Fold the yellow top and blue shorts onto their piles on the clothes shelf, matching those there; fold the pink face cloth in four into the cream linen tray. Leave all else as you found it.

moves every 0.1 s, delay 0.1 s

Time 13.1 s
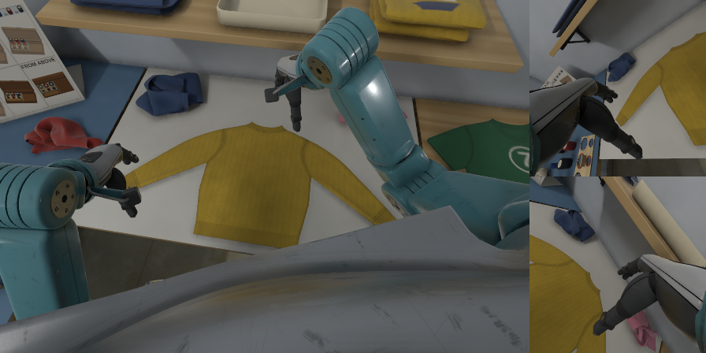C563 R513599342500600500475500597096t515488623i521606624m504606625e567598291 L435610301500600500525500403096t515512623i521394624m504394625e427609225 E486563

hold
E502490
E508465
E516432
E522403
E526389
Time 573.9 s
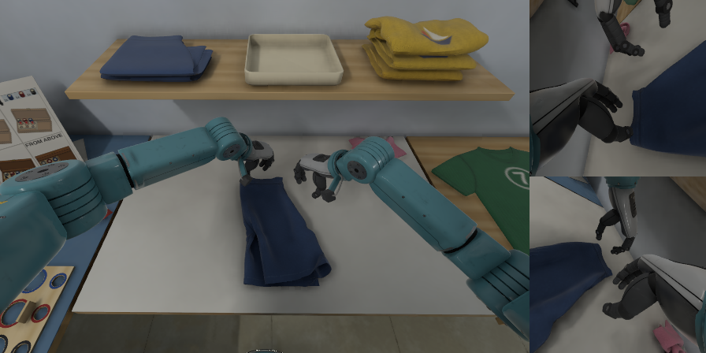C550 R528629351497600504446495584042t515518624i521575626m504575625e589593275 L494633367486598514426499433042t515482624i521425625m504425625e428571299 E500550

R480505520499504499500 L486502504496487496500
R478506522499504499500 L486503504496487495500
R477507522499504499500 L488504504497487495500
R477508521499503499500 L491504504497488496500
R481509519499503499500 L495504504497489496500
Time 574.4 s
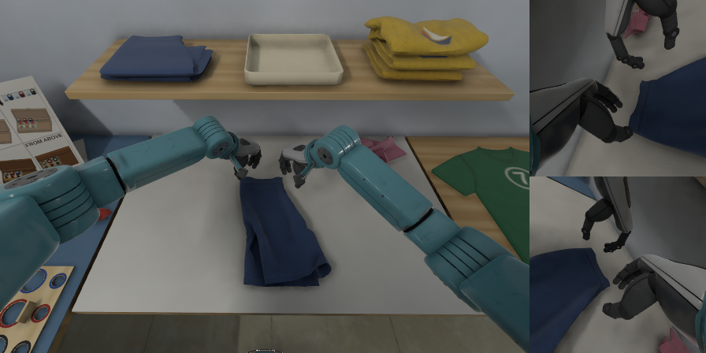C550 R519632361499600501451498587042t515518624i521575626m504575625e575591284 L487634369492600505441499419042t515482624i521425625m504425625e425572297 E500550

R485509516499503500500 L498506503497491497500
R489512512499503500500 L499510502498493497500
R491515510499503499500 L499512502499495498500
R493514508 L499513501500497498500
R495511505500502500500 L500511501500498499500
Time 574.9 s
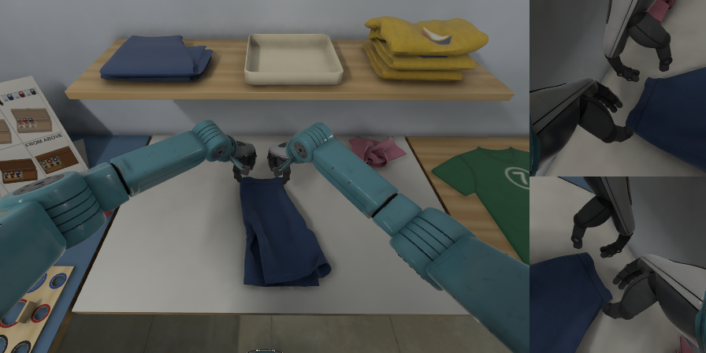C550 R511637369500600498456502590042t515518624i521575626m504575625e562587289 L485637370498600499455498411042t515482624i521425625m504425625e427575297 E500550

R498507502
hold
hold
hold
hold
R501500500
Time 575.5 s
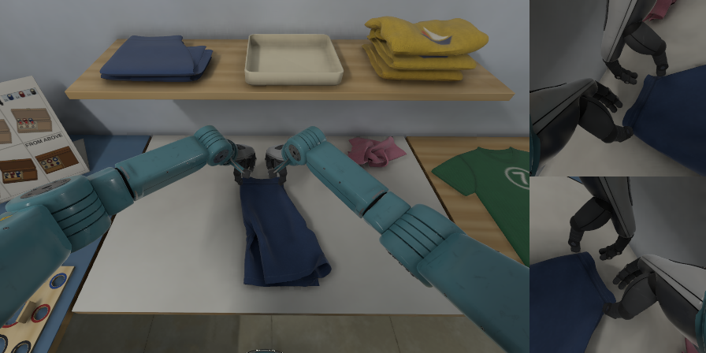C550 R509641371500600498458502591042t515518624i521575626m504575625e559587290 L485641371499600499458498409042t515482624i521425625m504425625e429576296 E500550

hold
hold
hold
R500502500 L500502500
R500504500 L500504500
R500505499 L501505499
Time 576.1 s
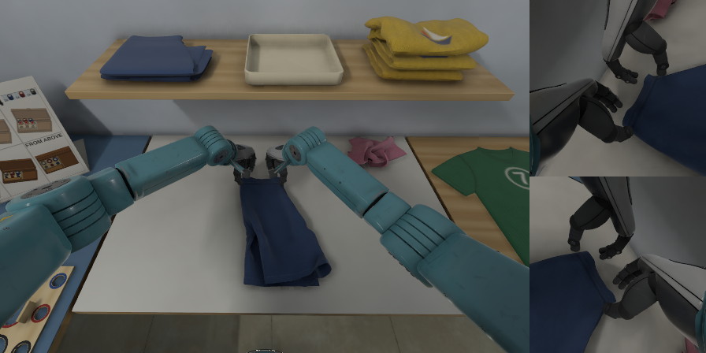C550 R509642371500600498458502591042t515518624i521575626m504575625e559587290 L485641371499600499458498409042t515482624i521425625m504425625e429576296 E500550

R500506499 L501506499
R500506500 L501507499
R499507500 L501507500
R499507500 L501507500
R500507499 L501507499
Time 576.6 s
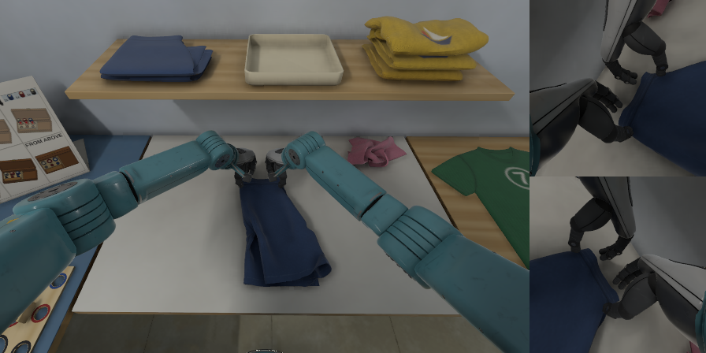C550 R509645370500600498458502591042t515518624i521575626m504575625e558587289 L486645371499600499458498409042t515482624i521425625m504425625e430577296 E500550

R500505500 L501506499
R500504500 L500504500
hold
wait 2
R500501500 L500501500
R500502500 L500503500
